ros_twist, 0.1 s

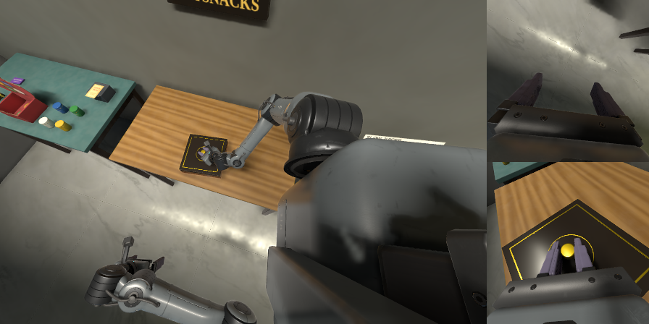R 446 -422 904, 69 -44 -58, -54 -84 0, 27. L 514 114 1049, 7 -6 -100, -100 -6 -6, 94. Base. Head -83 69. Camera 166 -55 1762, 4 -36 -93, -99 -12 0

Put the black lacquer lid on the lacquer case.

right_twist: {linear: {x: 0.002, y: -0.008, z: -0.026}, angular: {x: 0.00, y: 0.00, z: 0.00}}
right_gripper: {position: 0.001}
left_twist: {linear: {x: 0.000, y: 0.000, z: 0.000}, angular: {x: 0.00, y: 0.00, z: 0.00}}
left_gripper: {position: 0.094}
cmd_vel: {linear: {x: 0.000, y: 0.000}, angular: {z: 0.00}}
head: {pan: 0.00, tilt: 0.00}
